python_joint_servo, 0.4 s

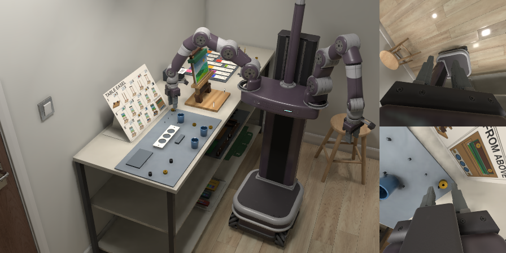R joints 72 50 4 94 1 31 -46, 195 -610 853, 1 0 -100, -45 -89 0, 38. L joints 47 6 28 122 -27 33 -142, 191 410 949, -25 9 -96, 84 -47 -27, 40. Torso joints 703. Base. Camera 2012 473 2112, -73 -39 -56, -47 88 0
right.servo_j([1.263, 0.881, 0.073, 1.647, 0.010, 0.539, -0.804])
right.gripper.move(0.038)
left.servo_j([0.821, 0.106, 0.482, 2.138, -0.471, 0.576, -2.483])
left.gripper.move(0.040)
torso.move(0.703)
base.move(0.000, 0.000, 0.000)

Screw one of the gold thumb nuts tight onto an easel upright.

right.servo_j([1.267, 0.933, 0.091, 1.618, 0.009, 0.496, -0.808])
